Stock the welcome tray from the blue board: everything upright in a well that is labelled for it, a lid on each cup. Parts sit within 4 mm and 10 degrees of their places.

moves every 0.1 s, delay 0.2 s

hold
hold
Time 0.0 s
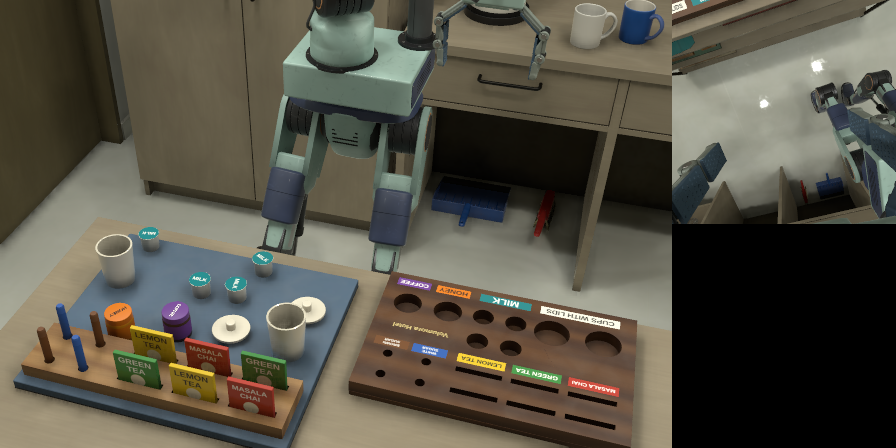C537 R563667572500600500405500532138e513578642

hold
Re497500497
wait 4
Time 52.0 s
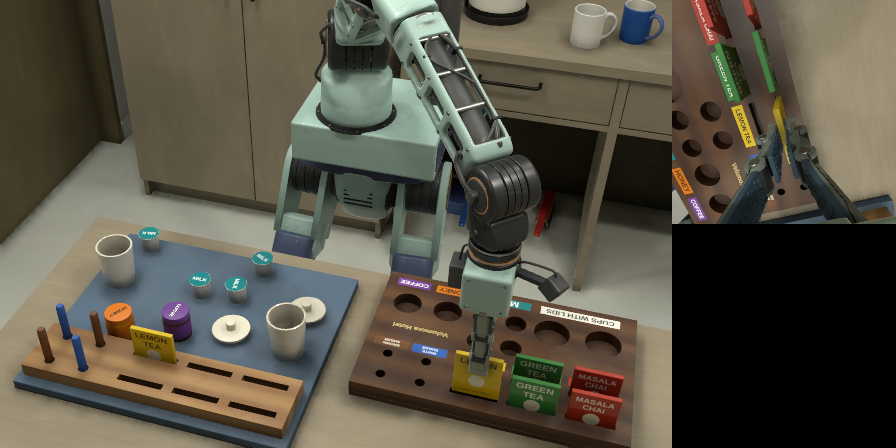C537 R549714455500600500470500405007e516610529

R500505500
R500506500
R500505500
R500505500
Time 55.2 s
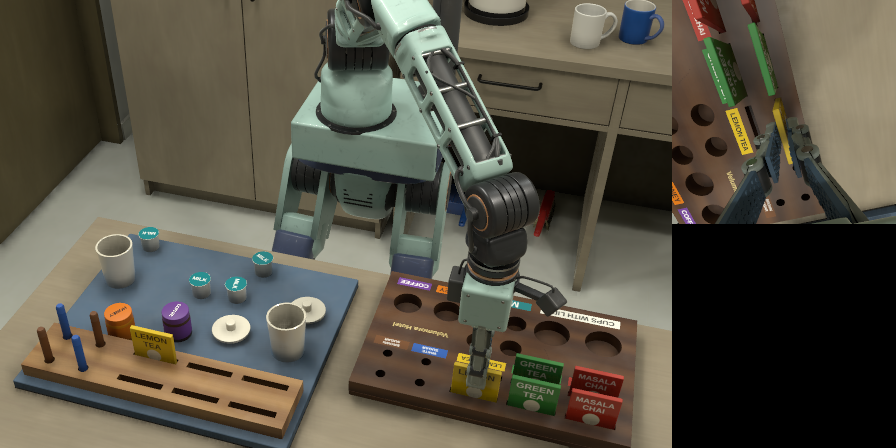C537 R549720455500600500471499404016e517612528

R500494500
R499486500
R494477501
R485470502
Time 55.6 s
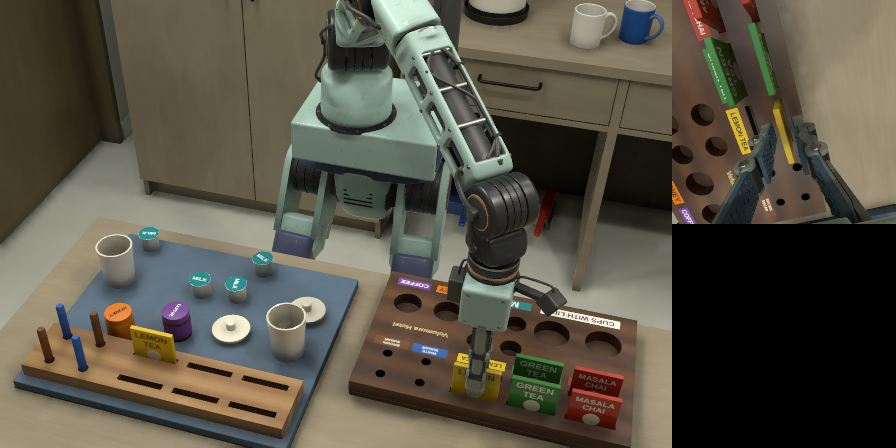C537 R549719455499600500471500404023e517612528

R471471505
R458479506
R451487506
R449492507
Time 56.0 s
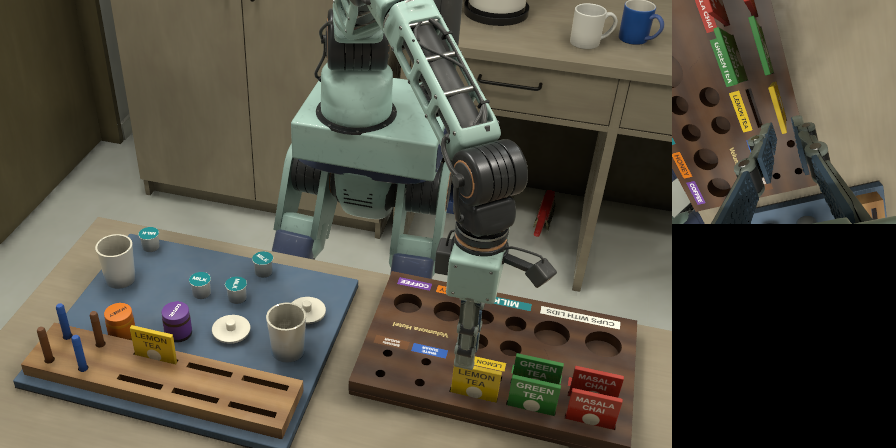C537 R542708456500600499471499404023e513605533

R449495508
R447496507
R448497506
R448498507
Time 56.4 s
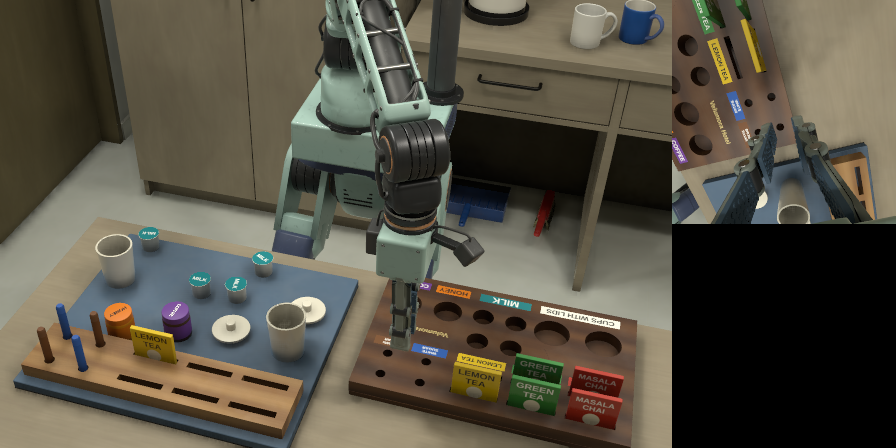C537 R520703460500600499471499404023e503600539

R448499507
R448499507
R448500507
R448501507
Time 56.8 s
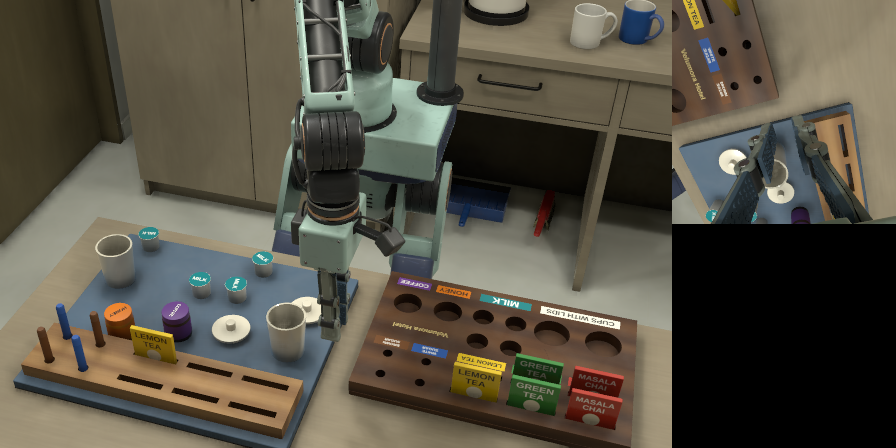C537 R497702463500600500470500404023e494598544

R447501507
R448502507
R448502507
R449503507
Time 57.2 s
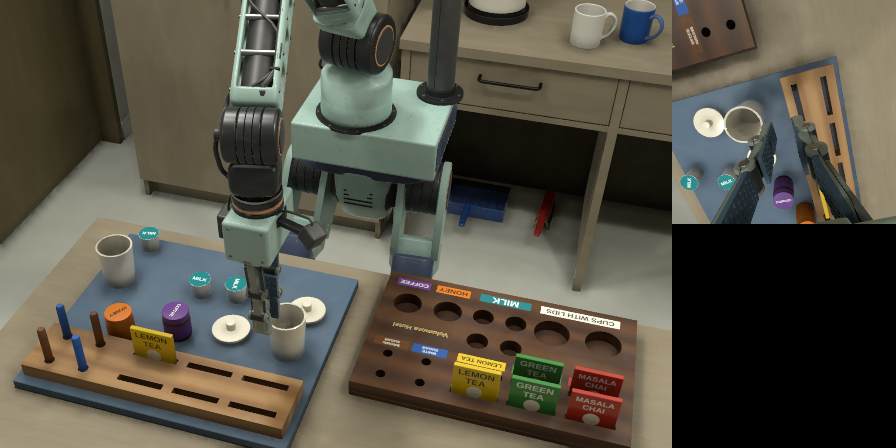C537 R471703467500600500471500404023e482599547

R450504507
R451505507
R458507506
R467508504
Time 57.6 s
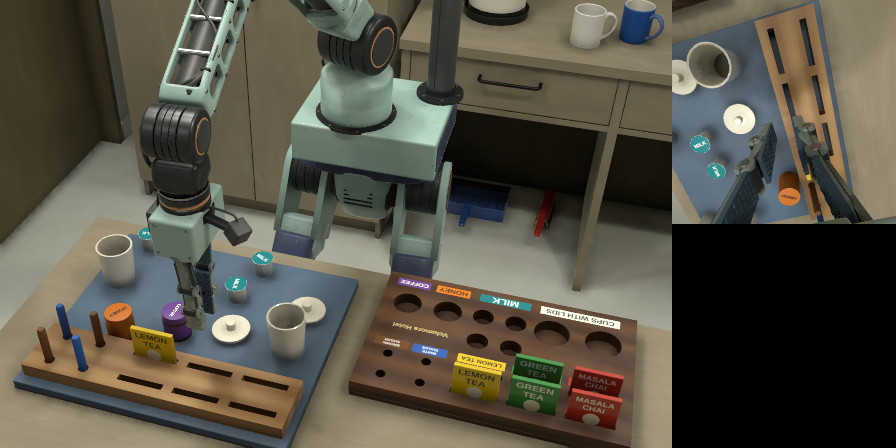C537 R452704470500600500470500404023e476601548

R477509503
R487509502
R494506501
hold
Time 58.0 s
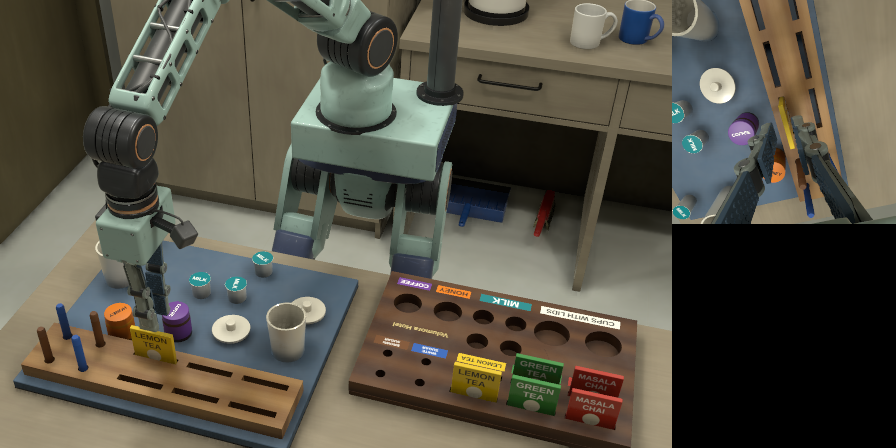C537 R437707472500600500471501404023e469606548

hold
R500501500
R500507499
R501513499
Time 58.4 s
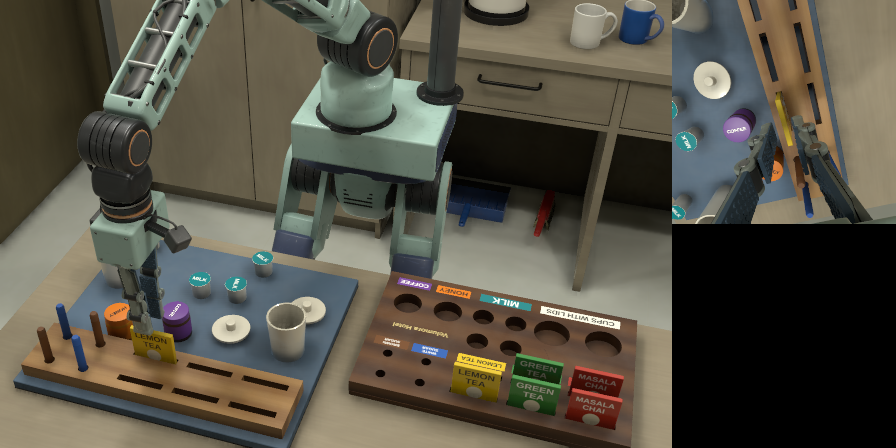C537 R435709472500600500471500404023e468607547

R501518499
R500519500500501500500
R500516500
R500511501
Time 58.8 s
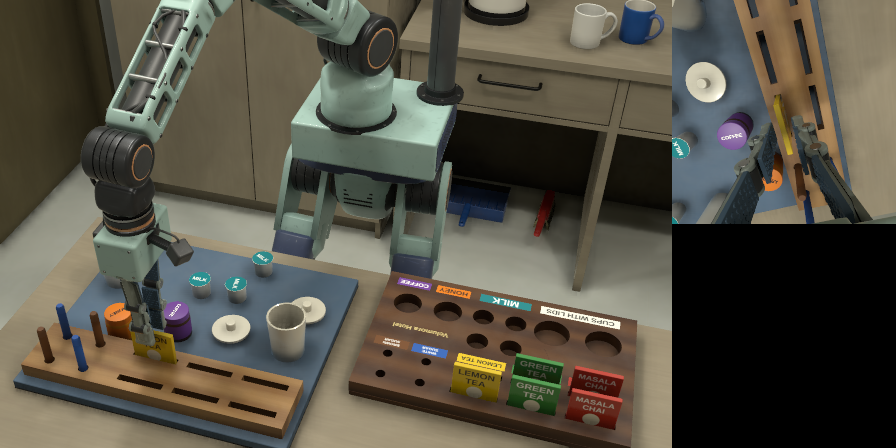C537 R435715472500600500470500404023e467609546

R500506500
hold
hold
hold
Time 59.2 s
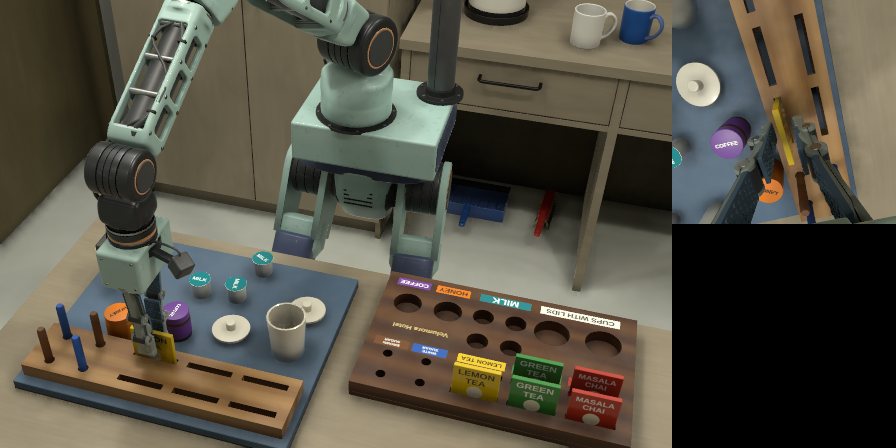C537 R435719472500600500470500405023e466610545

R500500500500500500484
hold
hold
hold
hold
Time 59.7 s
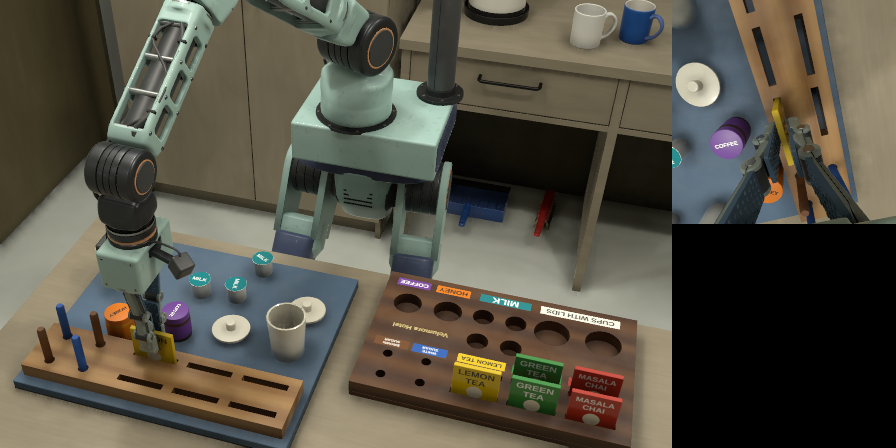C537 R435719472500600500470500405007e466611545

hold
R500496500
R500488500
R501480500
R503475500
R512472500
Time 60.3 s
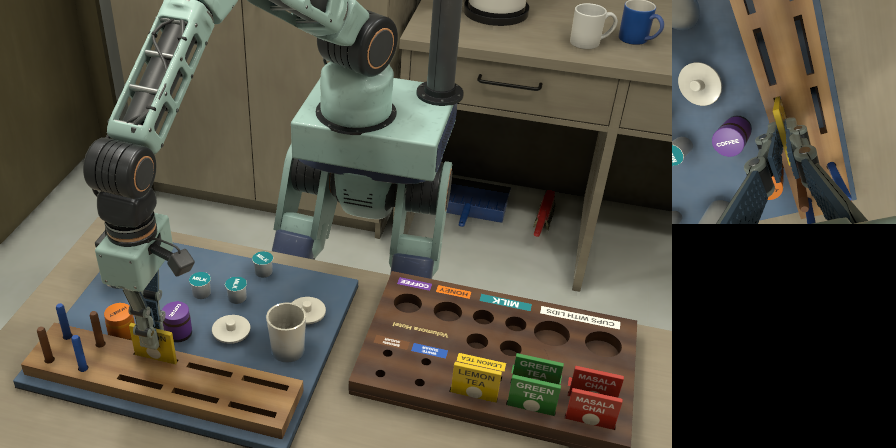C537 R435717472500600500470500405007e467610545

R528471499
R541475498
R549481497
R551488498
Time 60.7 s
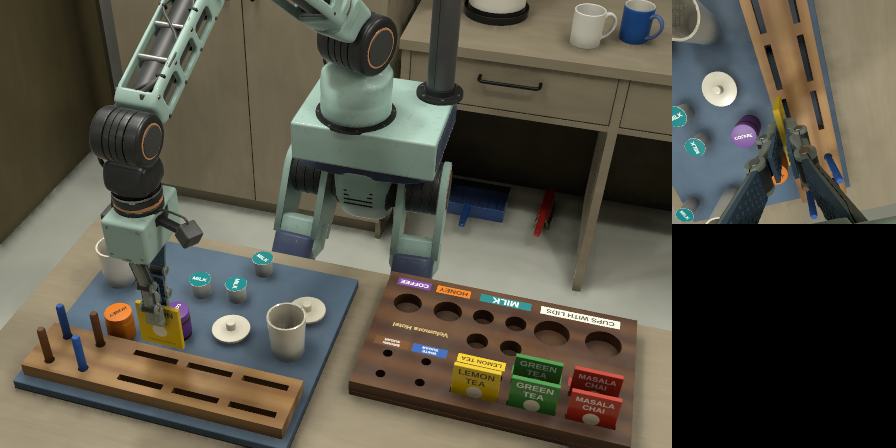C537 R441705472500600500470500405007e471604548

R552491498
R553494497
R554496497
R553497497
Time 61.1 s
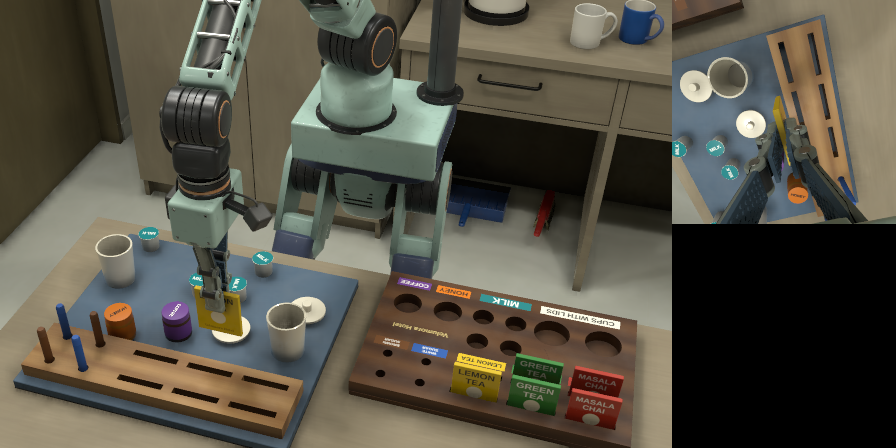C537 R466698470499600500470500405007e484595551

R553498498
R553499498
R553500497
R554501497
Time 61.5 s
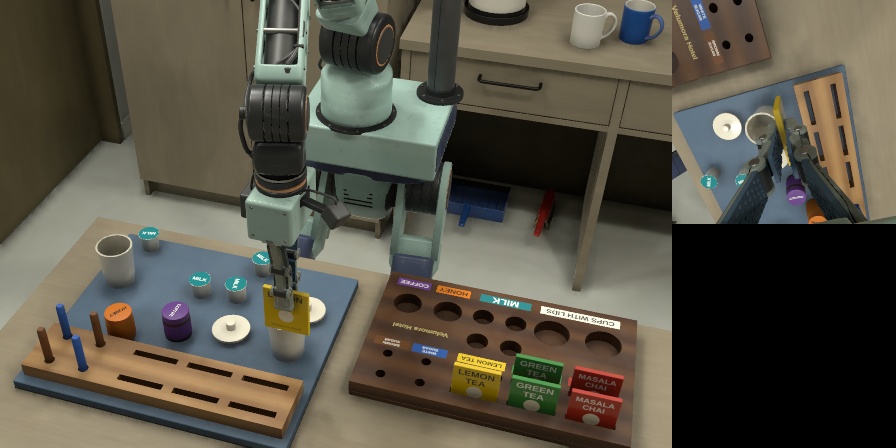C537 R490697469499600500470500405007e493593550

R553502497
R553503497
R552504497
R552507498
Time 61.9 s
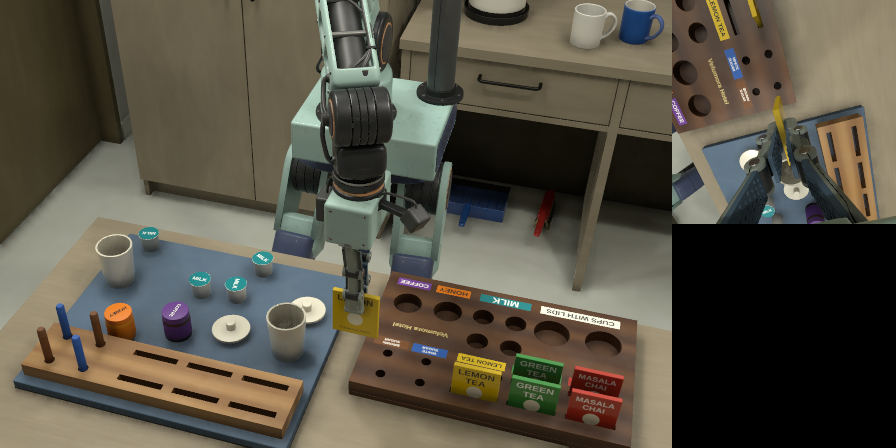C537 R510697467499600500470500405007e499593548

R552510498
R551513498500500499500
R547517497
R539521498
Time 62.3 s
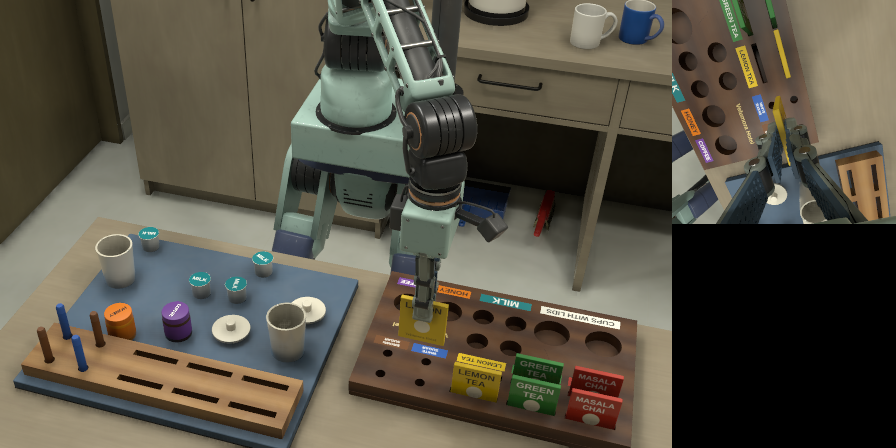C537 R534700466499600500470500405007e508596543

R527523498
R515521499
R506516500
R502509500
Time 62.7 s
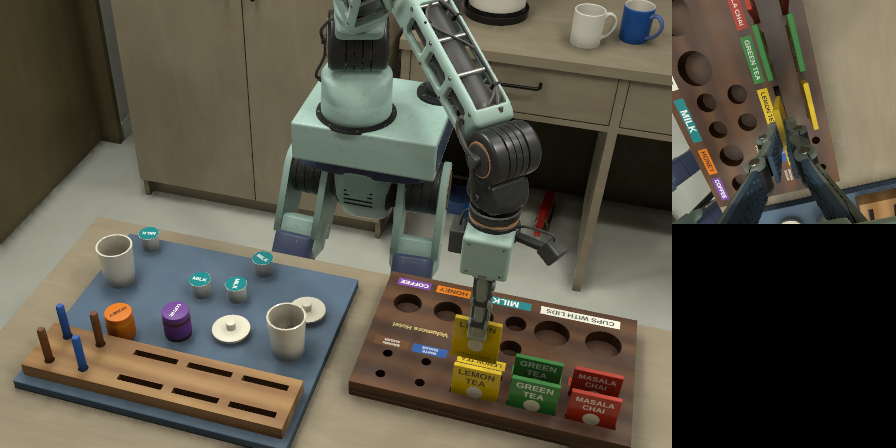C537 R551709465499600500470500405007e516602537

R500504500
hold
hold
hold
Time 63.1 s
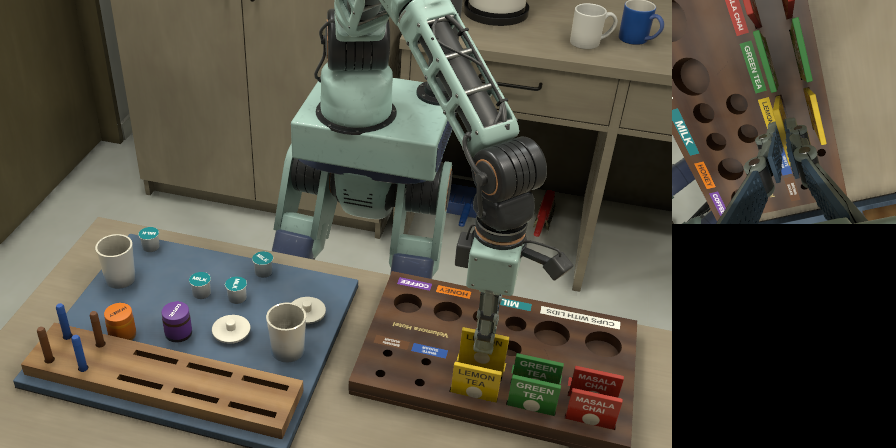C537 R552714465500600500470500405007e517604535

hold
R499502500499499501500
R499504500
R500505500
R500506500
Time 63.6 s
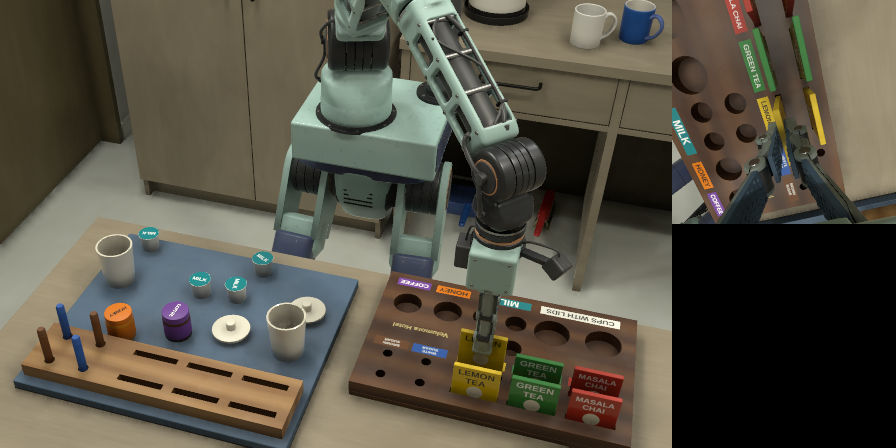C537 R552715465499600499470499404007e517604535

R500506500
R501505500
R501505500
R500506500
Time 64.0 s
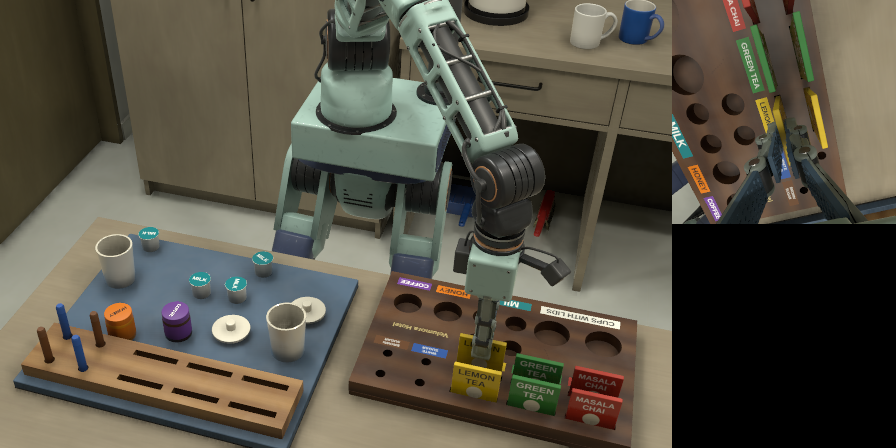C537 R552717465499600499470499404007e517604534

R500506500
R500506500
R500505500
R500503500
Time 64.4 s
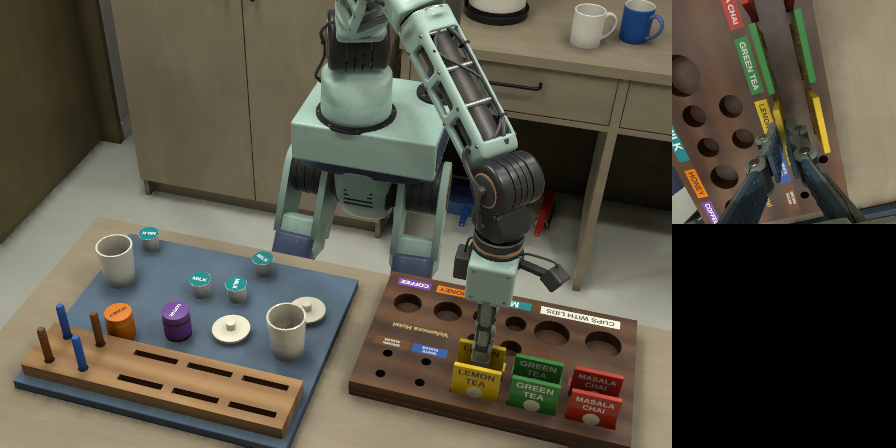C537 R552720465499600499470499404007e517605533

hold
hold
R500500500500500500512
hold
hold
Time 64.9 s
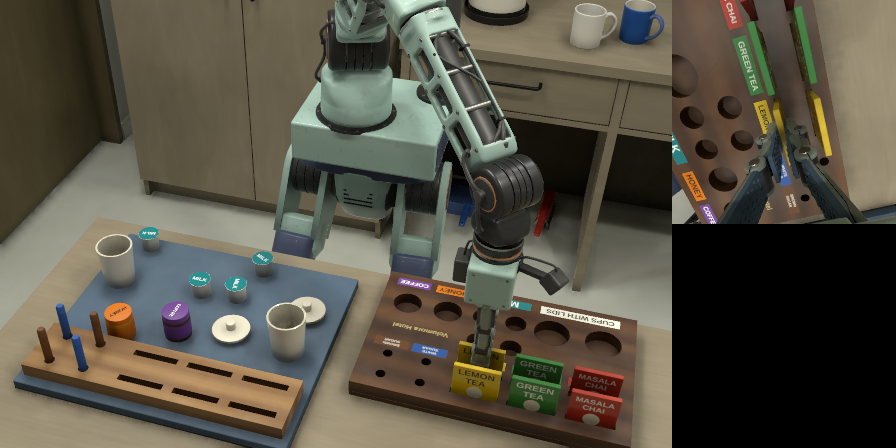C537 R552721465499600499470499404007e518606533

hold
R500496500
R500488500
R494480500
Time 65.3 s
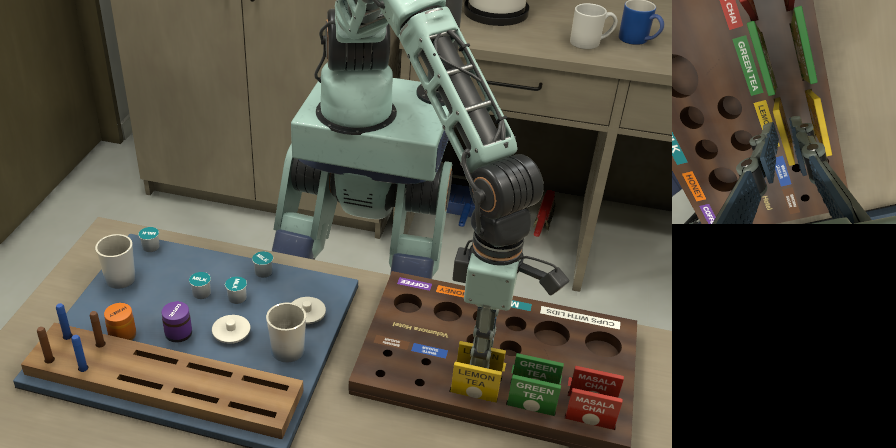C537 R552720465499600499470499404019e518606533

R483475500500501500500
R469476500
R457482500500502500500
R449489501
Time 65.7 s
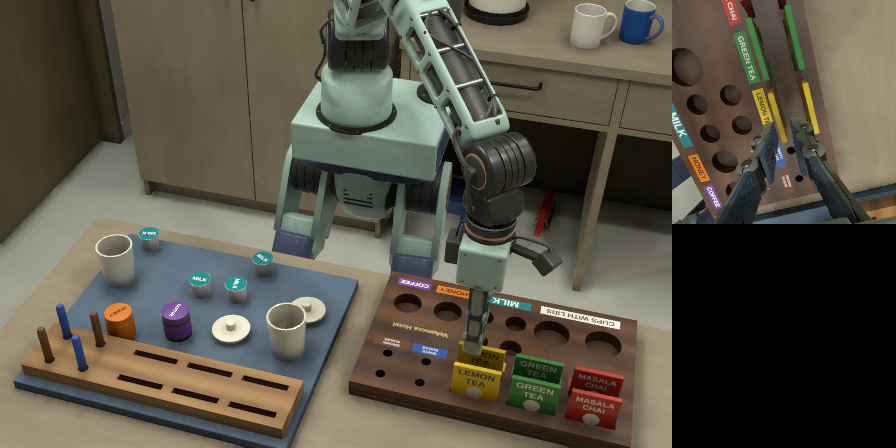C537 R547711465499600499470498405019e515602536

R447492500500502500500
R448494500501502500500
R447495500501502500500
R447496500500502500500
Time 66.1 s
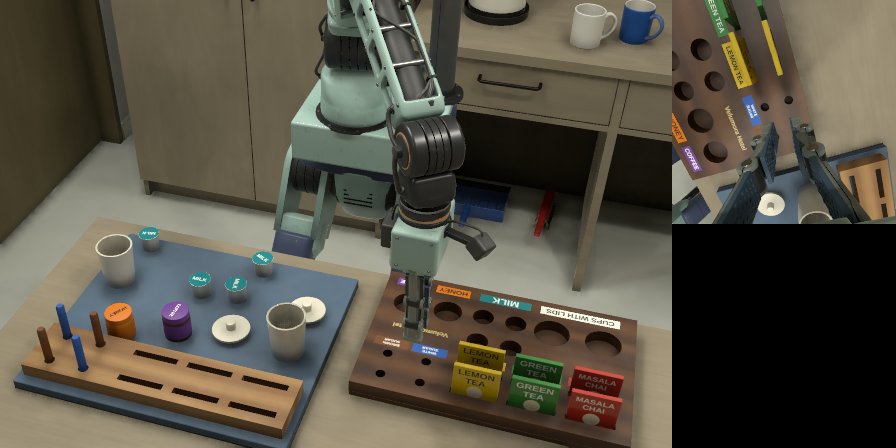C537 R522706465500600499467499406019e504597543

R447496500500502500500
R447497500
R447498500500502501500
R447498500500502501500
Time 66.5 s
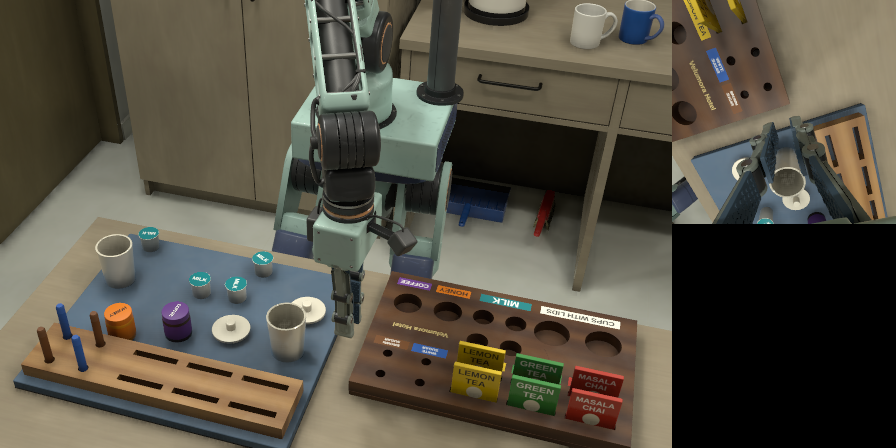C537 R499704466500600499464499407019e494596546

R447497500500502500500
R447498500500502500500
R447498500500502500500
R448499500500502500500
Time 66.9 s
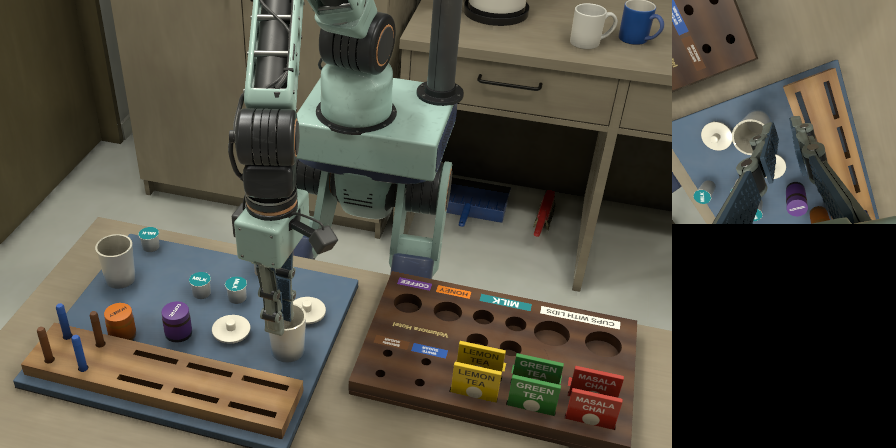C537 R478703466500600499462499408019e488597547

R448499500500502501500
R447500500500502501500
R446499500500502500500
R447500500500502500500
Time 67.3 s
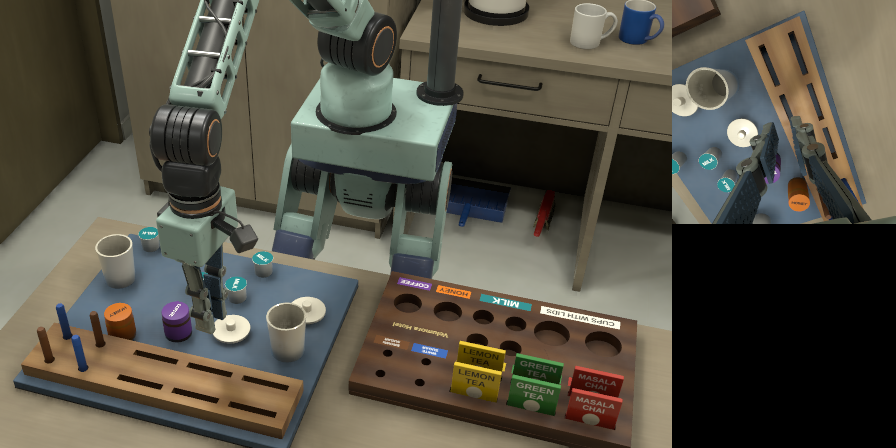C537 R455703466500600500459500409019e479601546

R446501500500502501500
R448502500500502501500
R450502500500502500500
R455503500499502500500
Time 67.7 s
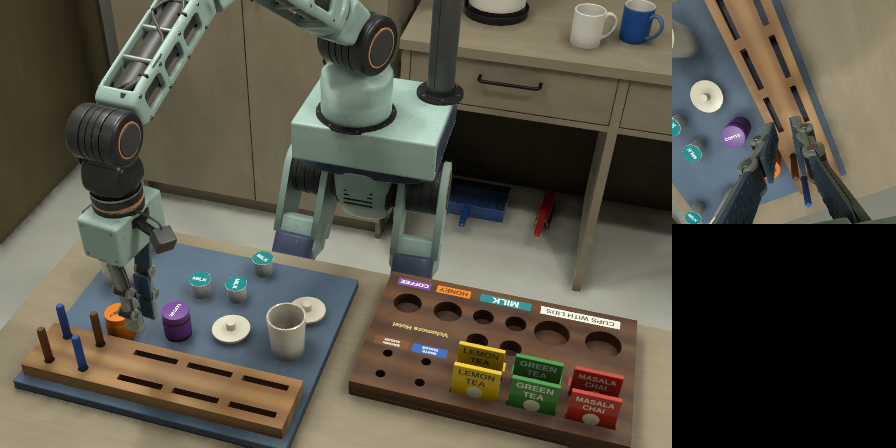C537 R428703467500600500456500410019e466612543

R462505500
R473506500500501501500
R483507500
R491506500
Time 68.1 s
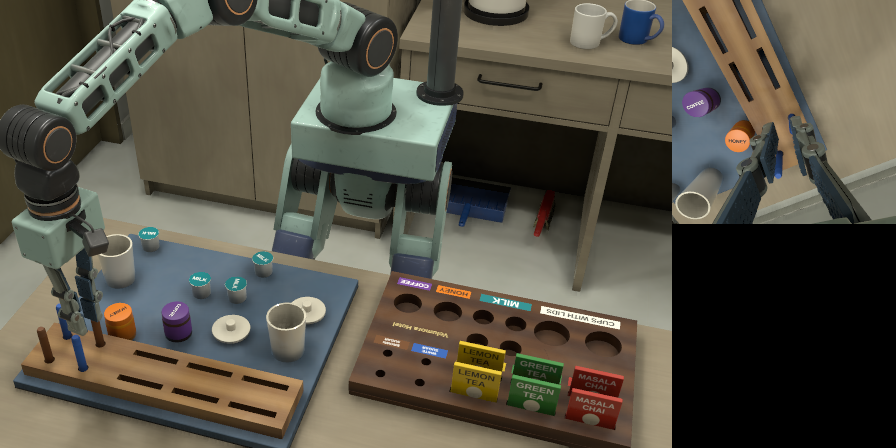C537 R413704467501600500454500411019e460620541

hold
hold
hold
R501507499500500500507
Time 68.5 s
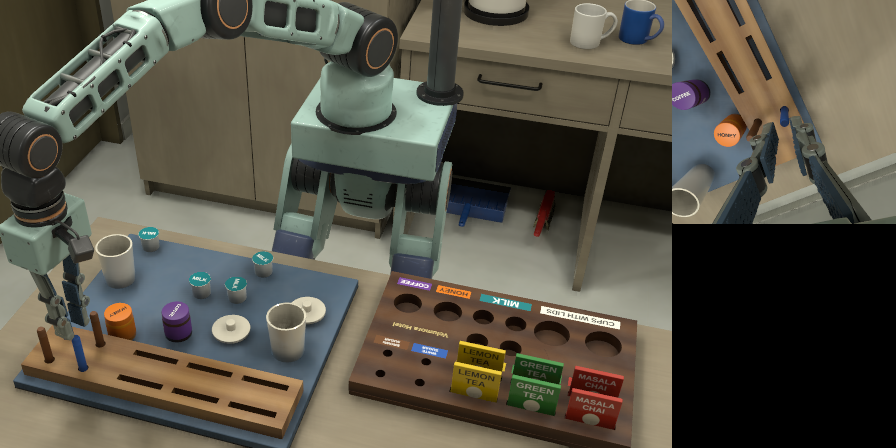C537 R410706467500600500454500411019e458625540

R501513498
R501518498
R500518499
R500516500
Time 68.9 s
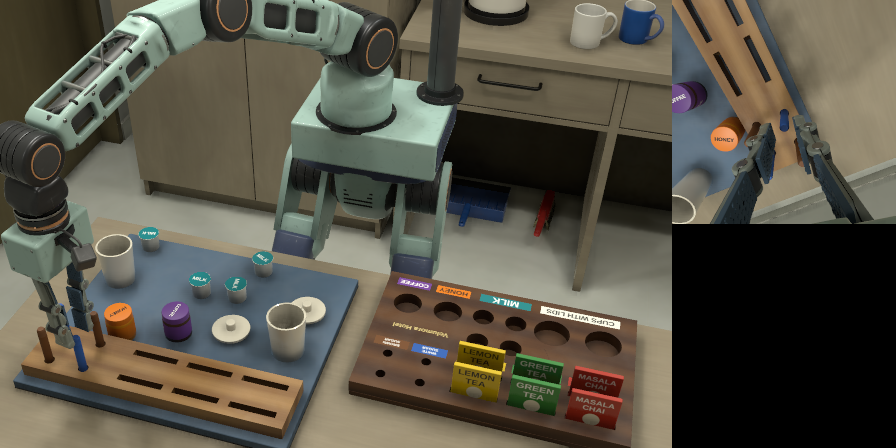C537 R410710467500600500454500411026e457626540

R500511500
R500505500
hold
hold
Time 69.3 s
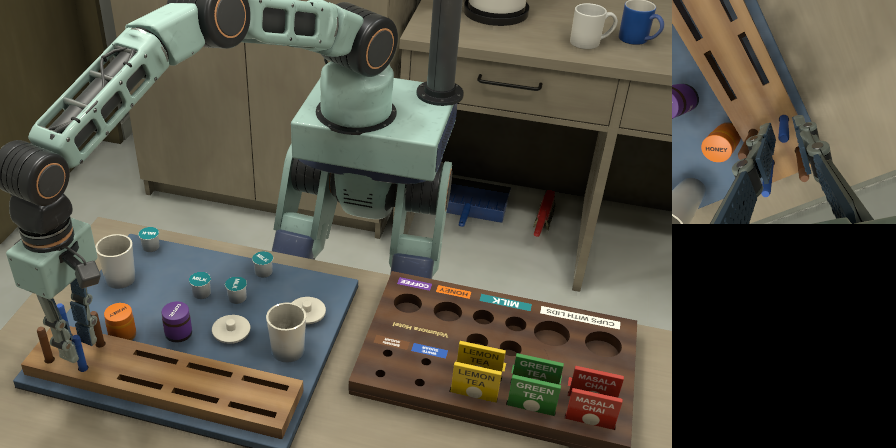C537 R410716467500600500454500411026e457628539

R500500500
R500500500500500500483
hold
hold
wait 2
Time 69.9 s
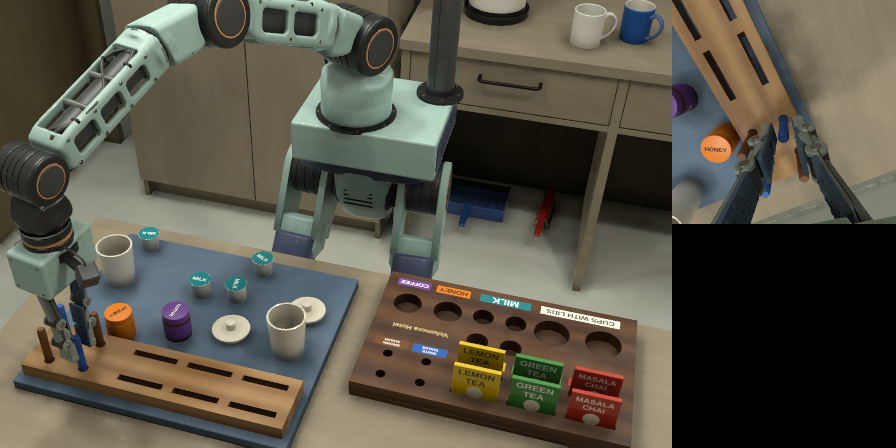C537 R410716467500600500454500411018e457628539

hold
R500499500500500500497
R500493500500500500497
R501486500500500500497
R504480500500500500497
R510478500500500500497
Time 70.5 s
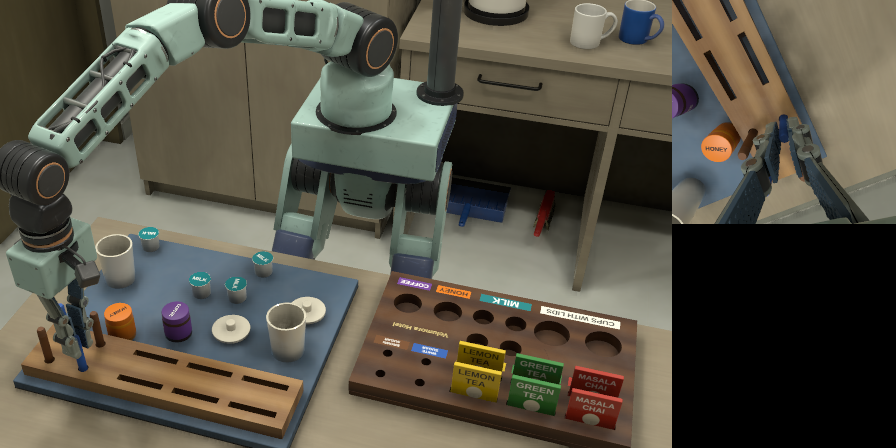C537 R410715467500600500454500411011e457627539

R526482499500501500504
R541487499500502500500
R549492498500502500500
R552494498501502499500
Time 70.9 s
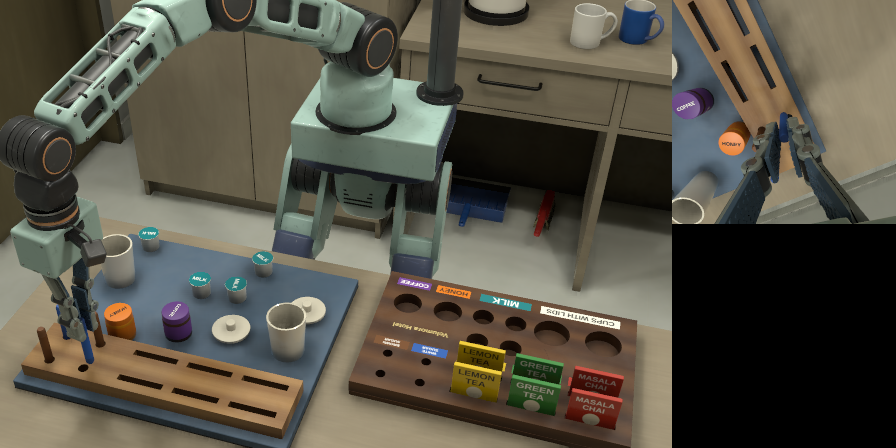C537 R418706466500600500453500412011e463617542

R552496498501502499500
R552497498500502499500
R552498498500502500500
R552499498501502500500
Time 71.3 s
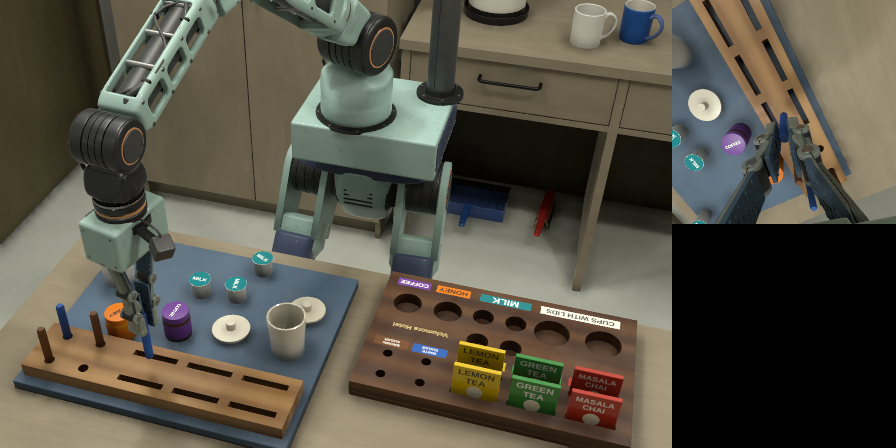C537 R438704465500600500450500413011e471609543

R552499498501502499500
R552499498500502499500
R551499498500502499500
R551500498500502500500
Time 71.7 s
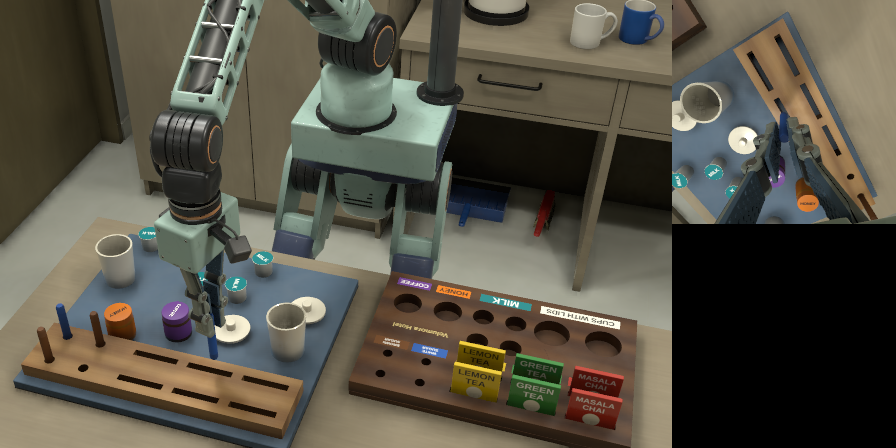C537 R464703464500600500447500415011e483601544

R553501498500502500500
R552501498500502499500
R551501498501502499500
R551502498501503499500
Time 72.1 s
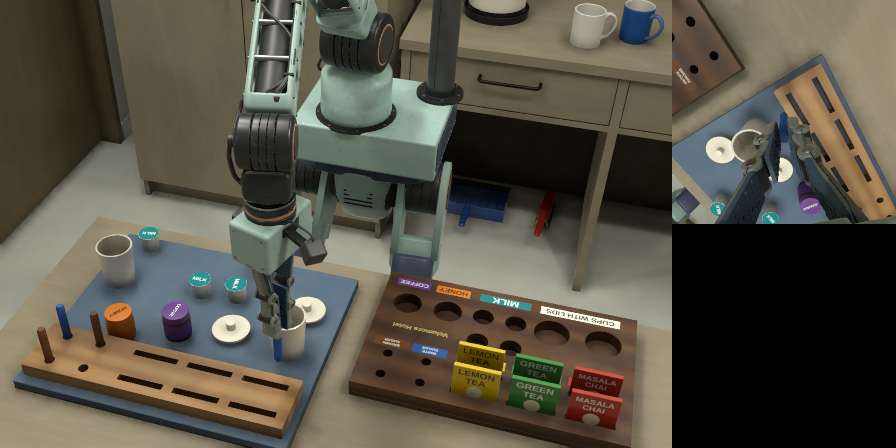C537 R487703463500600499445499417011e493598544

R551504498
R551505498500502500500
R549506498499502500500
R545507498499502499500
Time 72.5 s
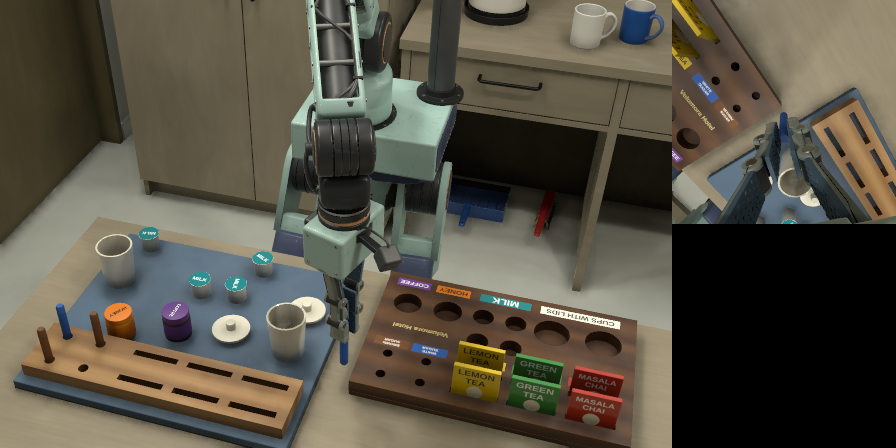C537 R506704462500600500442500419011e499598542

R537509499500502499500
R528510499
R517510499
R508508500
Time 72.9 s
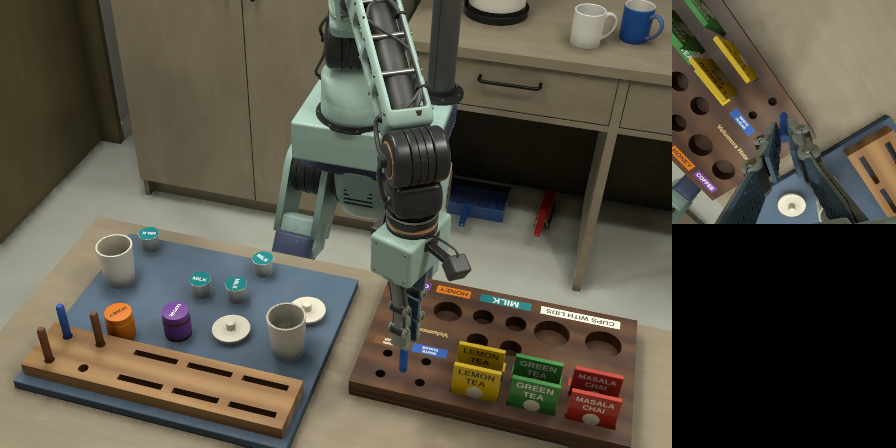C537 R527708461500600500439500421011e509601538

R503505500
hold
hold
R499500500
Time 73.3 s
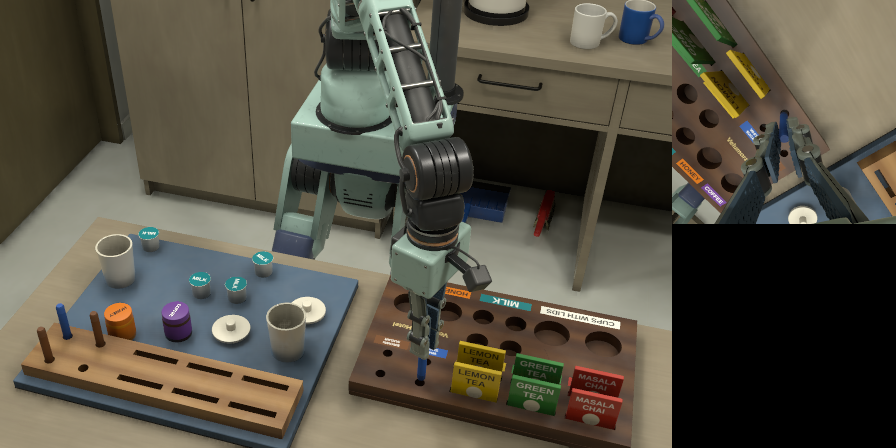C537 R531711460500600500439500421011e510602537

hold
hold
hold
R500502501499500501500
R500503501
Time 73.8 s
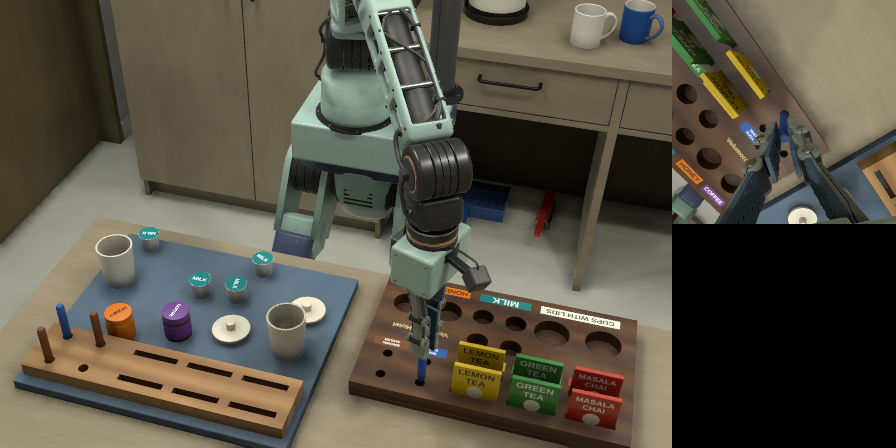C537 R531711460501600500439500421011e510602537

R500504501499500501500
R499505500
R500506500
R500506500
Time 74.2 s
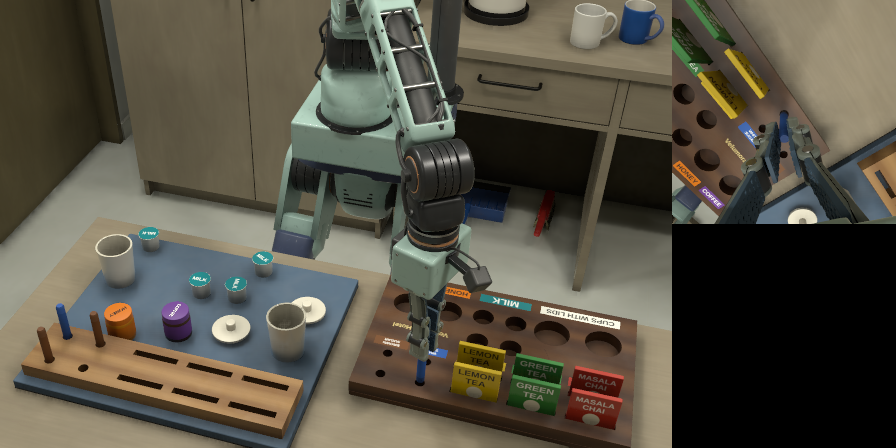C537 R531712461499600499439498421011e510601537

R500506500
R500505500
R500505500
R500505500
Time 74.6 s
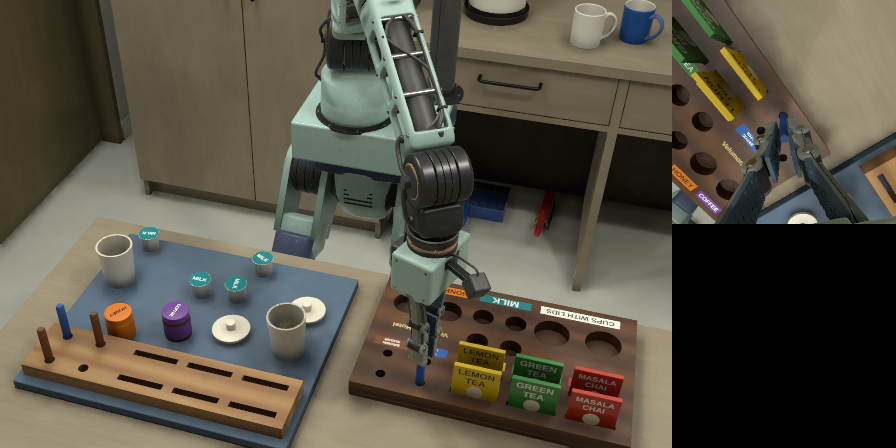C537 R530715461499600498439498421011e510602536

R500506500
R500505500
R500503500
hold
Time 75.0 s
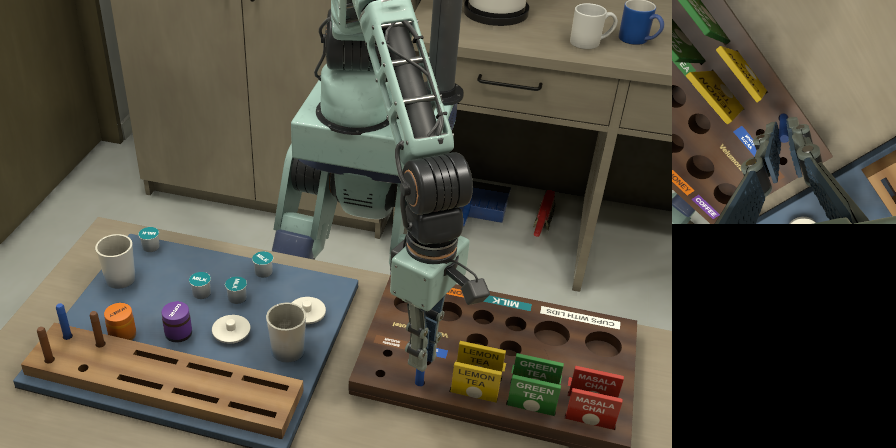C537 R530717461499600498439498421011e510603535

hold
R500501500500500500515
hold
hold
hold
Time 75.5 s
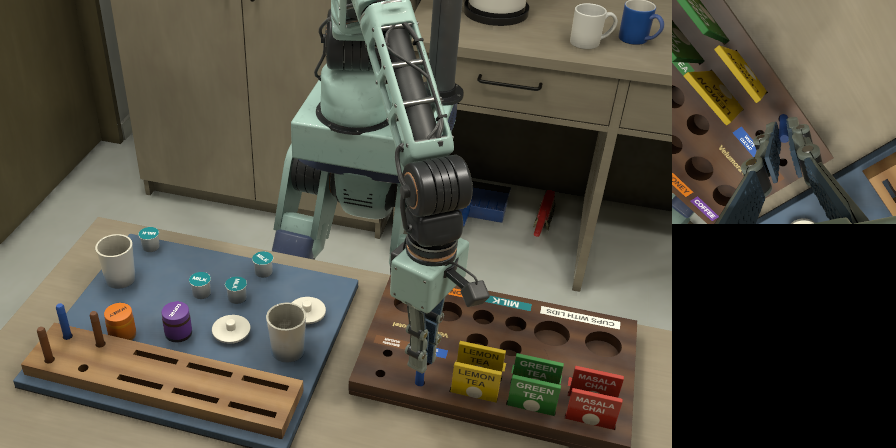C537 R530718461499600498439498421014e510603535

hold
hold
R500495500
R500487500
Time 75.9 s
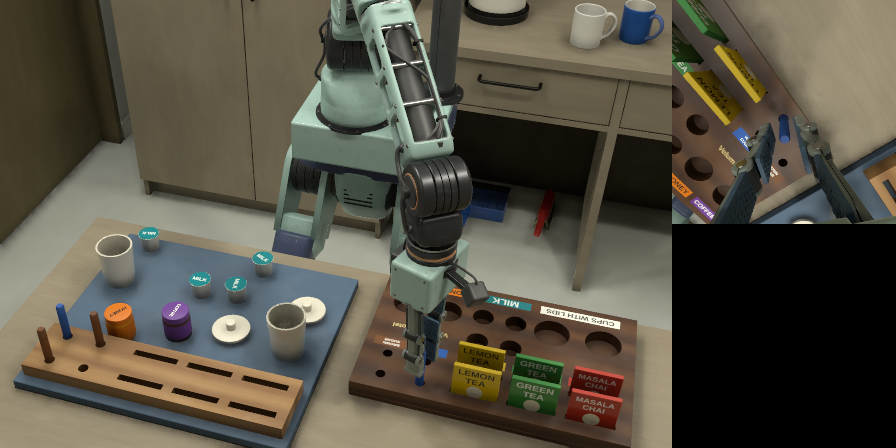C537 R530718461499600498439498421026e510603535

R494479501500501500500
R482474503500502500500
R467476505500504500500
R456483507500505500500
